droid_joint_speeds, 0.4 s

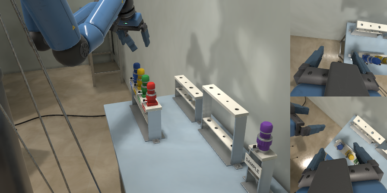R joints -51 17 103 0 -93 0, 411 201 304, 27 34 -90, 78 -62 0, 94. L joints 35 -10 121 20 -87 -36, 430 369 246, 52 -5 -85, -8 -100 1, 93. Torso joints 834. Base. Camera 192 -887 584, 20 88 -43, 97 -24 -4

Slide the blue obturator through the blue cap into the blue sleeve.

done
